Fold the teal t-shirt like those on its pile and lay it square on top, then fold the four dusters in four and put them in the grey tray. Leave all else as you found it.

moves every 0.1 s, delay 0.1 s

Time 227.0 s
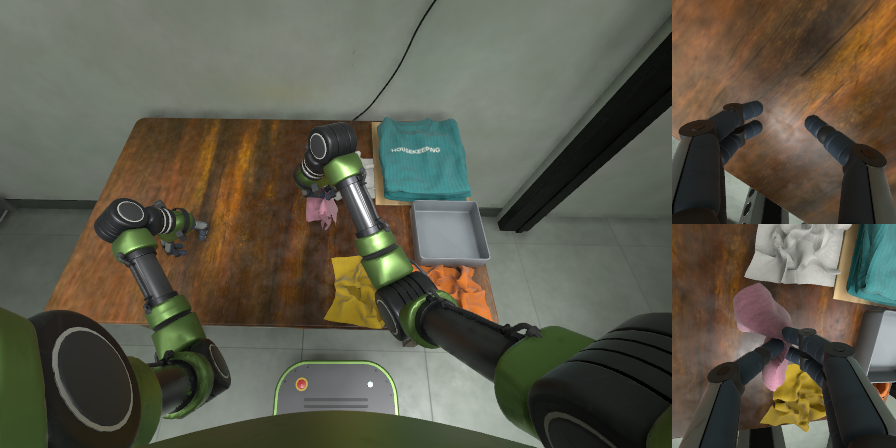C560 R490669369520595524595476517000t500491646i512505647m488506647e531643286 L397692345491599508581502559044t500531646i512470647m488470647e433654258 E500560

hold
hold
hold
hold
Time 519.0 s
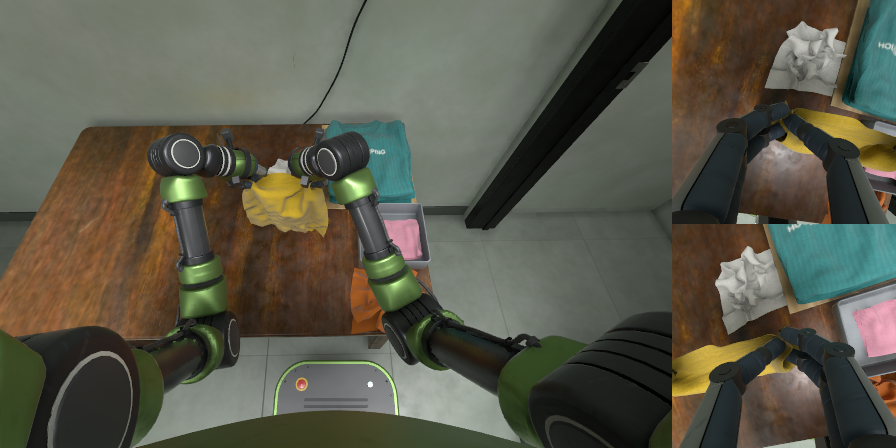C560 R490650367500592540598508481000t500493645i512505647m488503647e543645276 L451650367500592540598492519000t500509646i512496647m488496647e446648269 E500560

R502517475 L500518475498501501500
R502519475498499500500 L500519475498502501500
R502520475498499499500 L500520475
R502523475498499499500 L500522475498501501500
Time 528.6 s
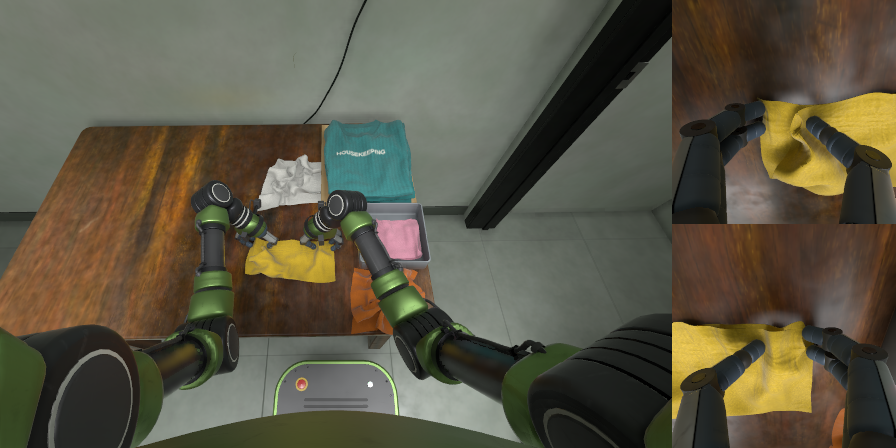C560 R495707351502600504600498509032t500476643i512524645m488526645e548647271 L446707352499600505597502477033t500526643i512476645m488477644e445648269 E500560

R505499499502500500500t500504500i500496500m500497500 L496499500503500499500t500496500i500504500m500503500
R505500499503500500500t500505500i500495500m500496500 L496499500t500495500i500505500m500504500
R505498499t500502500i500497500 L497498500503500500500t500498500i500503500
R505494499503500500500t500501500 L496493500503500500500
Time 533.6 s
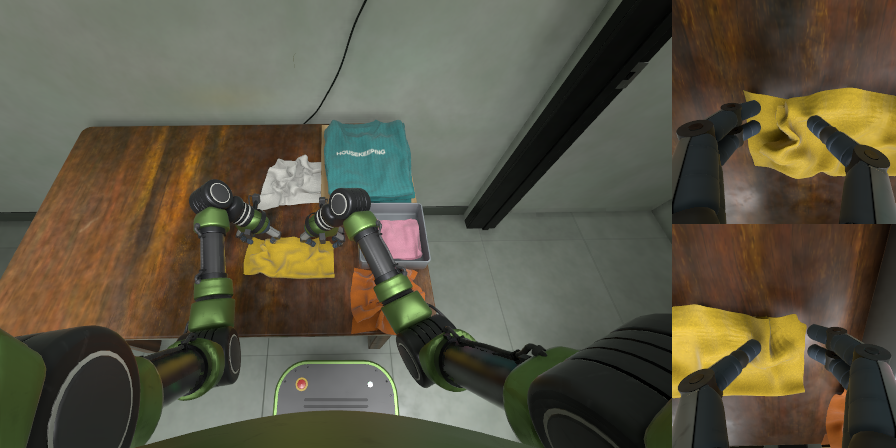C560 R495699350501600508600498509048t500467645i512532647m488532646e549648268 L449699352499600509599502489048t500533645i512468647m488468647e446650264 E500560

R500486499 L501486499502497500500
R500487499502500500500 L500487499502497500500
L500490499
hold
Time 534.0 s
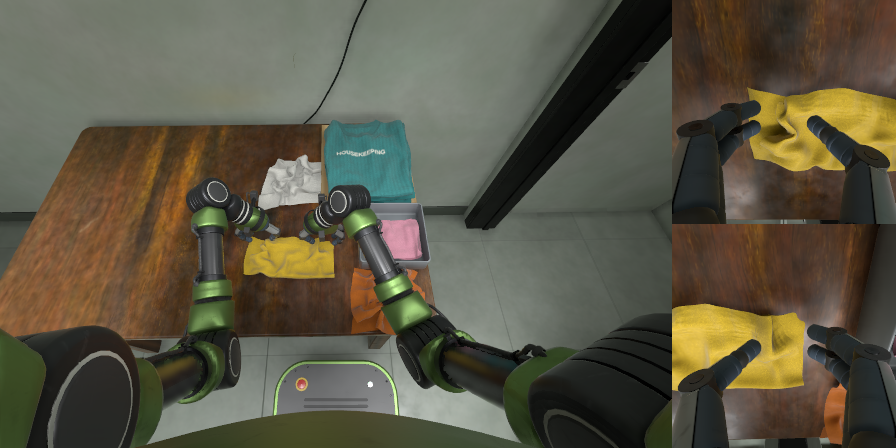C560 R495695350501599510600498509048t500467645i512532647m488532646e549648268 L449695352499599511600502492048t500533645i512468647m488468647e447650263 E500560

hold
R501498499
hold
hold
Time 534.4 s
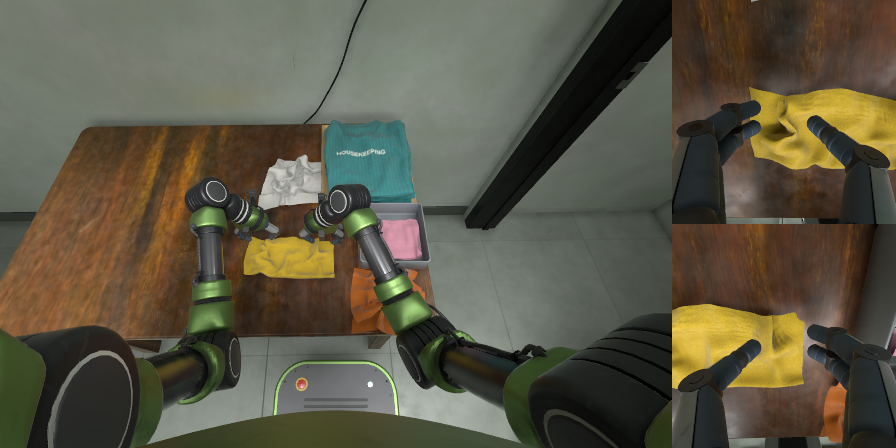C560 R495695350501599511600498509048t500467645i512532647m488532646e549648268 L449695352499599511600502492048t500533645i512468647m488468647e447650263 E500560

R499499501499500500500t500501500i500499499 L501499494501500500500t500499500i500502500m500501500
R498498503498501500500t500505499i500495499m500496500 L502499489502499500500t500494499i500505499m500505499
R496497507496502500500t500503500i500496500m500497500 L503499482503498500500t500498500i500502500m500501500
R495497509495503500500t500503500i500497500 L504499477503498500500t500493499i500506499m500506499
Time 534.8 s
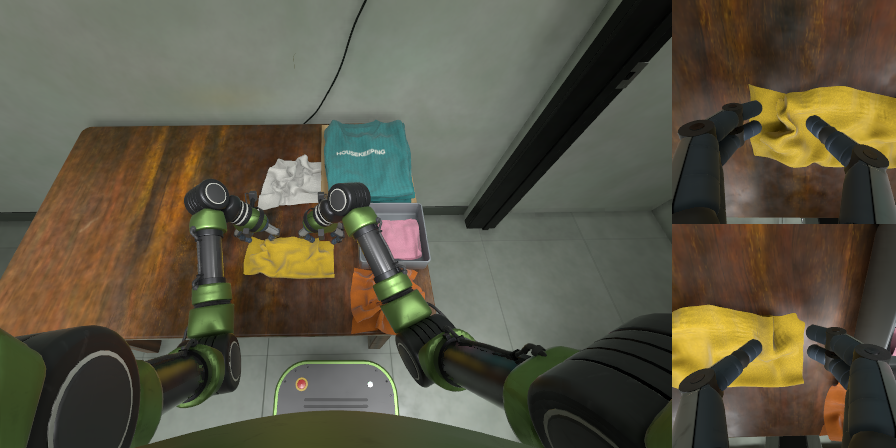C560 R495694350501600509600498509044t500469645i512530646m488531646e549648269 L450695351499599512600502493043t500530645i512470646m488470646e447650262 E500560

R493496510494504499500t500509499i500493499m500493499 L506498474504498500500t500499500i500501500m500501500
R491497511494504499500t500502500i500498500m500498500 L508499472503498501500t500495499i500504499m500504499
R490496511494504500500t500499500i500501500 L510499472503498501500t500501501i500499501m500500501
R489497509494504500500t500496501 L512499474503497501500
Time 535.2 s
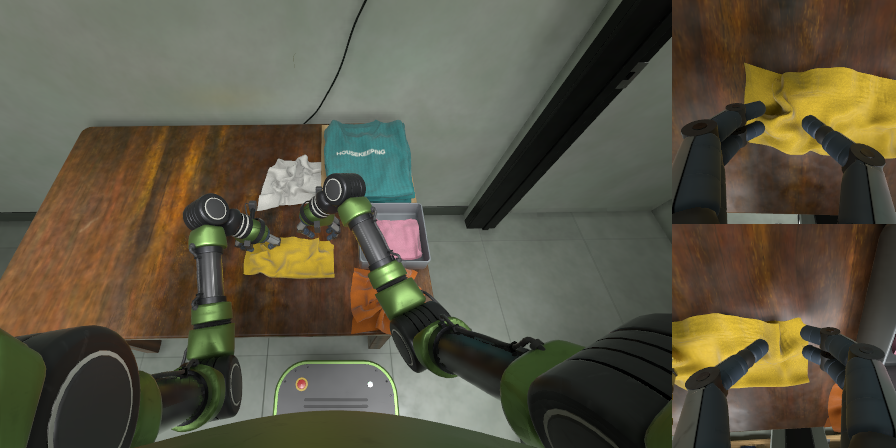C560 R493694354502600503600498505034t500475645i512525646m488526646e546646274 L451694343498599516600502495036t500527645i512473646m488473646e448652252 E500560

R489497507494503500500 L513499477m500499501
R489498505494503500500 L514500480501498501500t500501500
R488499503495502500500 L517501483500498501500
R487499501495501500500 L521504485499498501500
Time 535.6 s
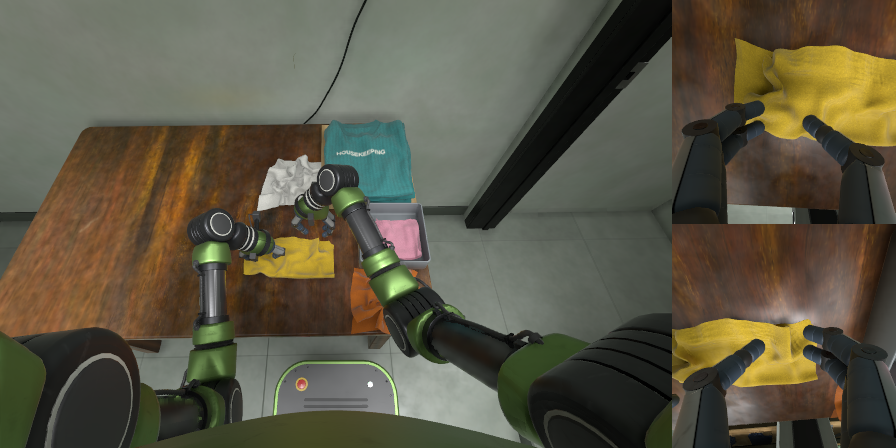C560 R489693356502600496600498501039t500471645i512528646m488527646e543643280 L455694336497598518600504498039t500529646i512472647m488472647e450652243 E500560

R486499500496501500500 L525507486499498502500
R486499500496501500500 L527511488498498502500
R485500500496501500500 L525514491
R484500500496500500500 L522515494499499501500
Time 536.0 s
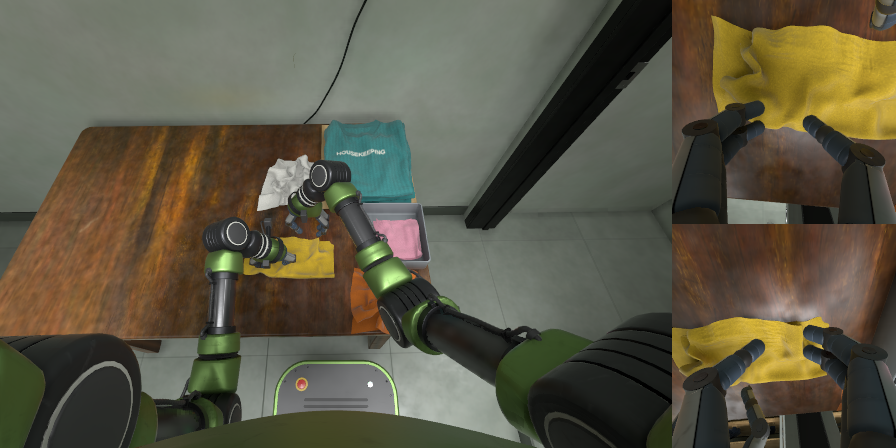C560 R485693356503600491600497500039t500471645i512528646m488527646e540641284 L463697332494599516600506500040t500529645i512472647m488472647e450652238 E500560

R484501499496500500500 L516516496
R483501499 L512516497
R484501499498500501500 L508516498
R485501499498500501500 L506516499
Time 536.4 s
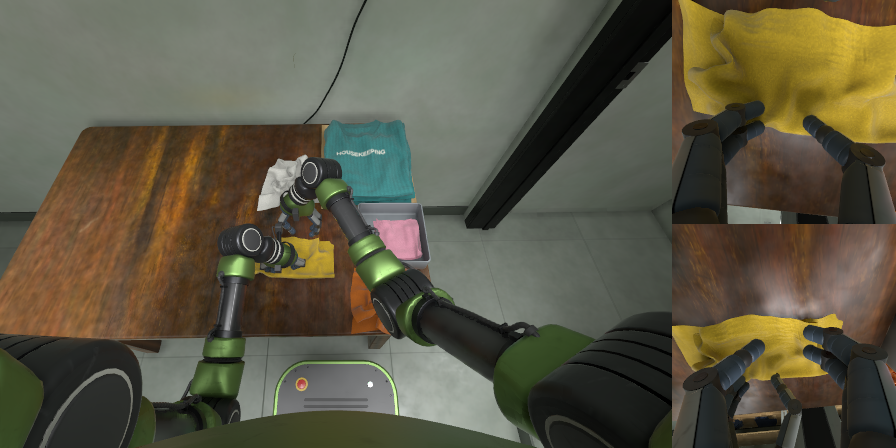C560 R479694356503599487600497500039t500471645i512528646m488527646e537638287 L468702331494599515600506501040t500529645i512472647m488472647e450652236 E500560

R487501500 L504513499
R490501500 L502511499
R494501500499500500500
R497500499 L501503499
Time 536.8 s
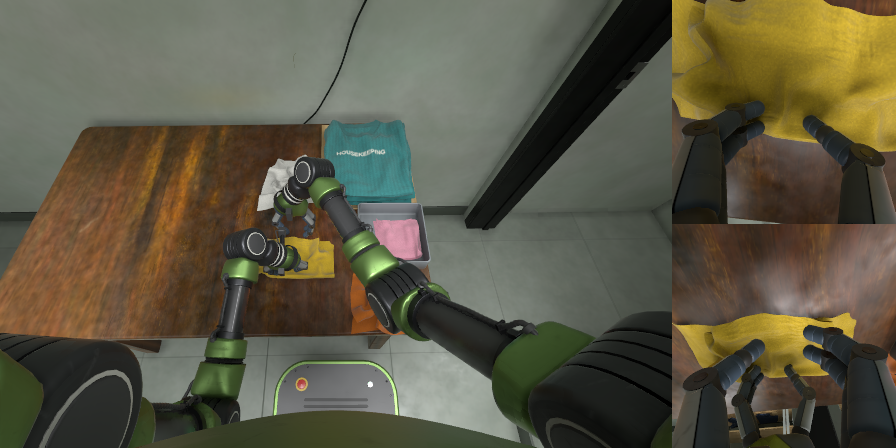C560 R475694356502599485600498500039t500471645i512528646m488527646e535636289 L469706331494599515600506501039t500528645i512472647m488472647e450652236 E500560

R499499499
hold
Lt500502501
hold
L499502499t500496501i500506500m500506500
L498502499
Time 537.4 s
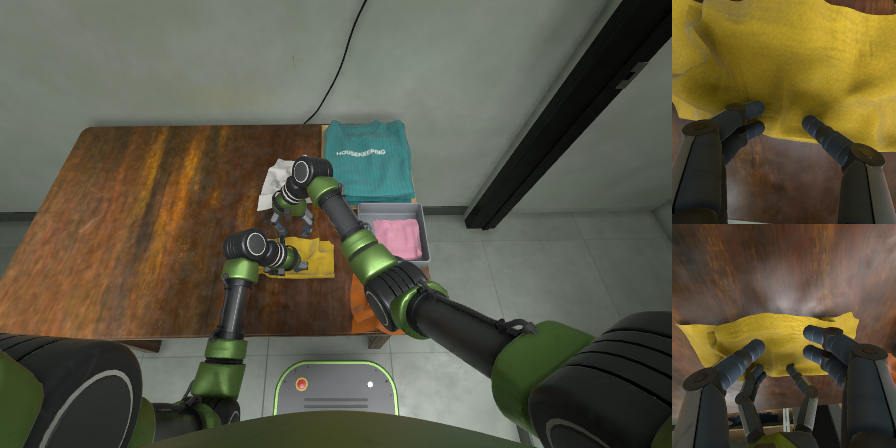C560 R474694357502599485600498500039t500471645i512528646m488527646e534636290 L469706331494599516600506501039t500528645i512472647m488472647e449652236 E500560

L497502499t500495500i500506499
L495502499t500494500i500506500m500506500
L495502499t500494500i500506500m500506500
L494502499t500495500i500505500m500506500
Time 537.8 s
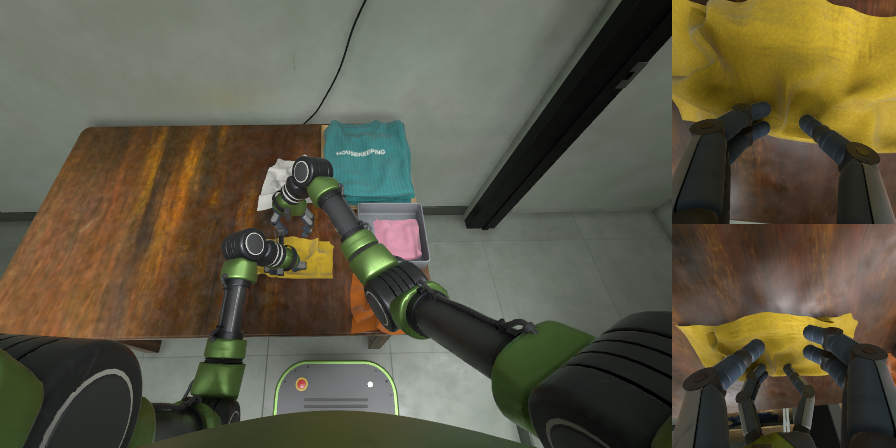C560 R474694357502599485600498500039t500471645i512528646m488527646e534636290 L468706331495599516600505501028t500524646i512479647m488479647e449652236 E500560

L495502499t500495500i500506500m500506500
L495502498t500494500i500506500m500506500
L495502498i500506500m500506500
L495502498t500494500i500506500m500506500
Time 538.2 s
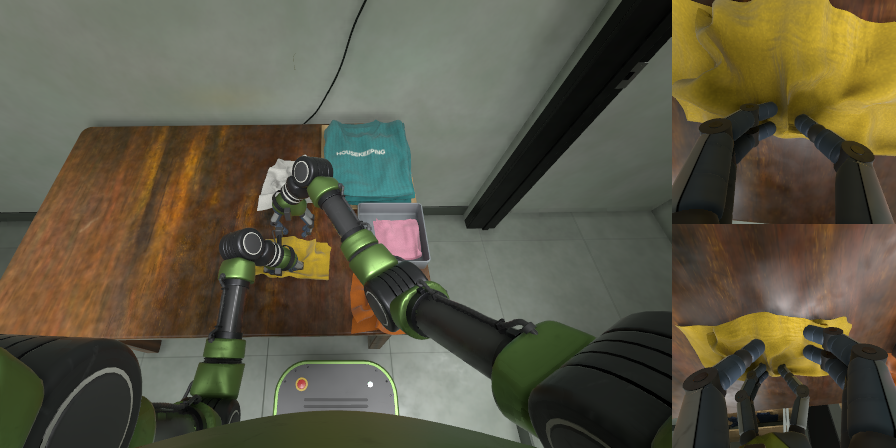C560 R474694357502599485600498500039t500471645i512528646m488527646e534636290 L467706331494599516600506501016t500519646i512486647m488486647e450652236 E500560

L495502499t500494500i500506500m500506500
L495502499t500494500i500506500m500506500
L495502499t500494500i500506500m500506500
L495502498t500493499i500506499m500506499
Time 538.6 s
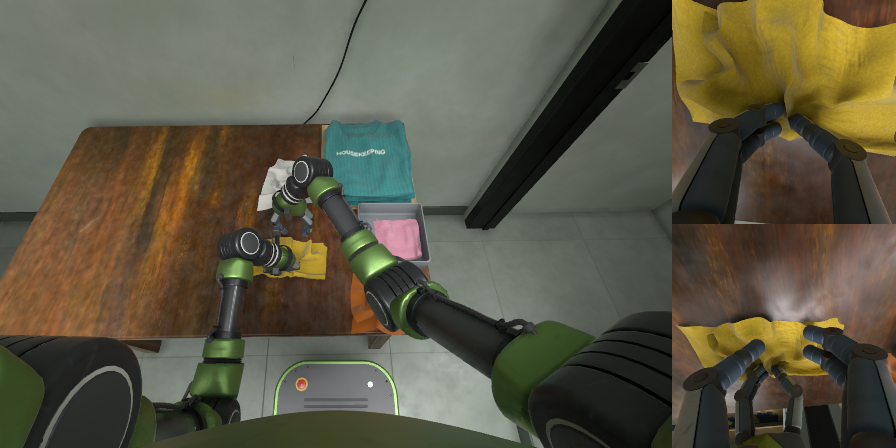C560 R474694357502599485600498500039t500471645i512528646m488527646e534636290 L465706332494599516600506501004t500514646i512493647m488492647e450652236 E500560

L496502498t500493499i500506499m500506499
Lt500498499i500506499m500506499
Lt500492497i500505498m500505498
Lt500486494i500509496m500509496
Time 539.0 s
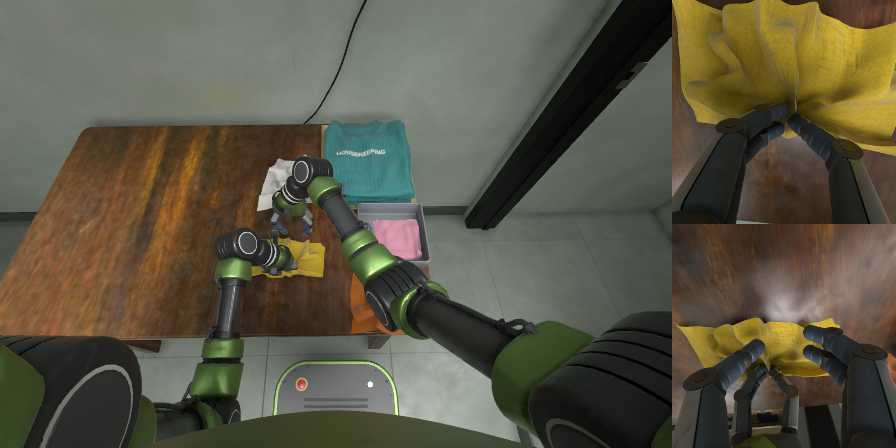C560 R474694357502599485600498500039t500471645i512528646m488527646e534636290 L464706331494599516600506501000t500513647i512497647m488495647e450652236 E500560

Lt500481491i500512494m500512494
hold
hold
L500502499
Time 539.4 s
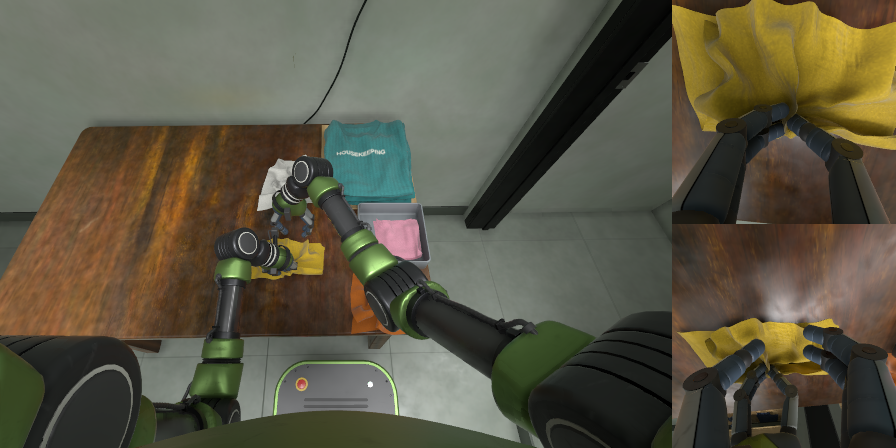C560 R474694357502599485600498500039t500471645i512528646m488527646e534636290 L464706331494599516600506501000t500511646i512497647m488495646e450652236 E500560

hold
R499500499 L500501498502500500500
R496501498501500500500 L500500498505500500500
R493502497502500500500 L500498497510500499500
R490503495503500499500 L500496497515500499500
R488504494503500499500 L500495496518500499500
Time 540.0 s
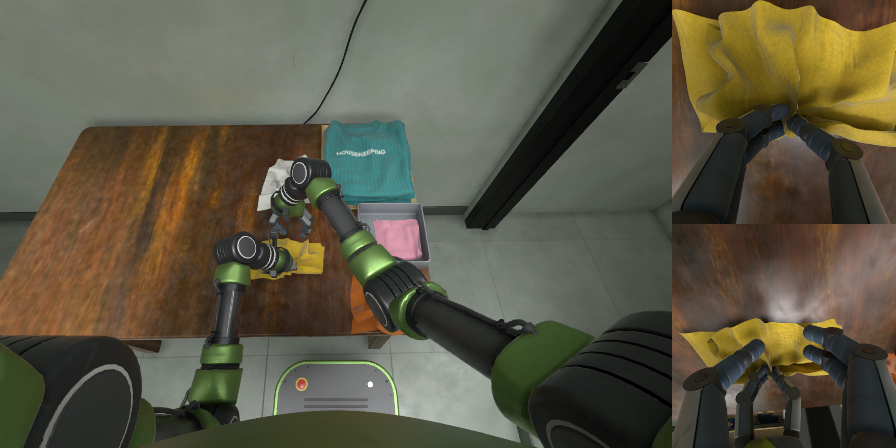C560 R473695356502599486600498500039t500471645i512528646m488527646e534636290 L464706331494598521600506501000t500511646i512497647m488496646e450651234 E500560

R487505493503500499500 L499494496519500499500
R488507494503500500500 L499494497518500499500
R489508494503500500500 L500494498516500499500
R492509494504500500500 L500495498514500500500
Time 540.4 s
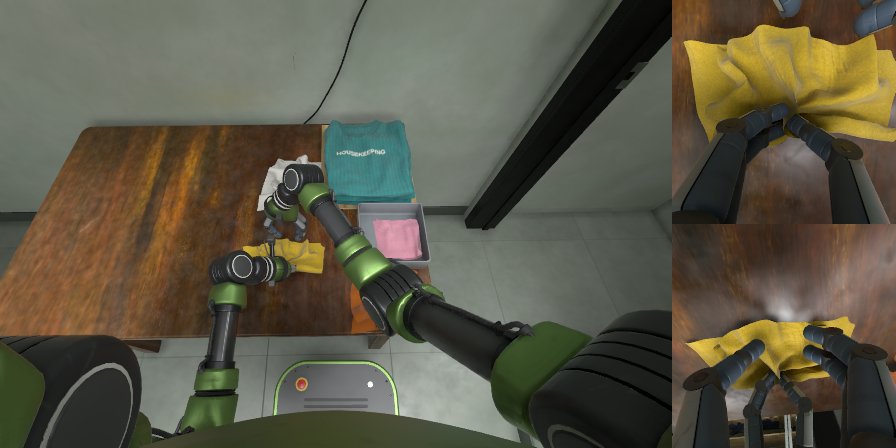C560 R469697354503599489600497500039t500471645i512528646m488527646e532636288 L464704331496591542600504502000t500511646i512497647m488496646e450649221 E500560

R494510493504500500500 L500495498512500500500
R495511493504500500500 L500496498509500500500
R496512492504500500500
R497514492504500500500 L501499499503501500500
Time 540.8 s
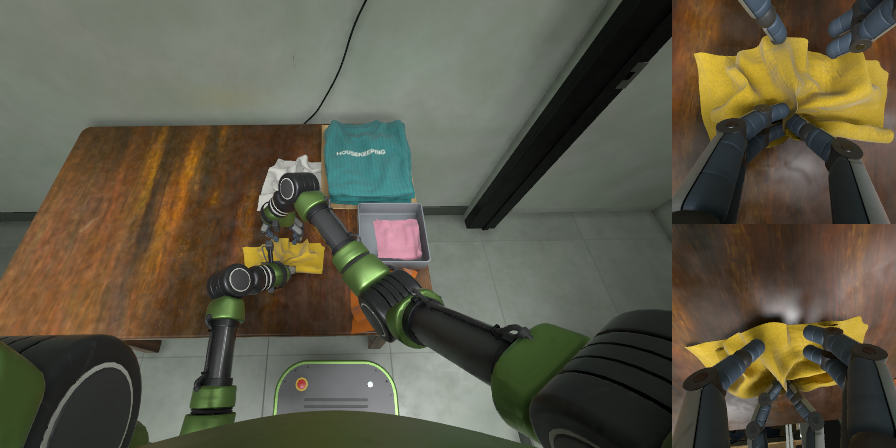C560 R467700353504600493600496500039t500471645i512528646m488527646e532637286 L464703331496586551600504502000t500511646i512497647m488496646e451648216 E500560

R499514494
R499513496
R500511498
R500510499
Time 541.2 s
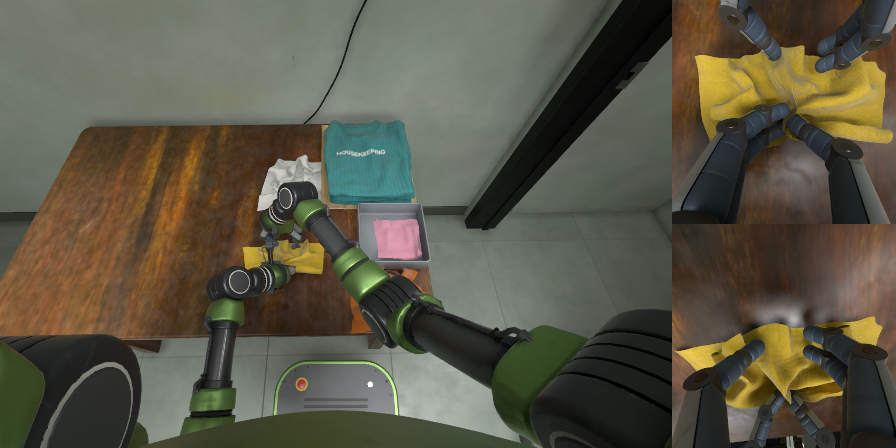C560 R466705351504600495600496500039t500471645i512528646m488527646e532638284 L464703331496585552600504501000t500511646i512497647m488496646e451648215 E500560

R501507499
R501505499
hold
hold
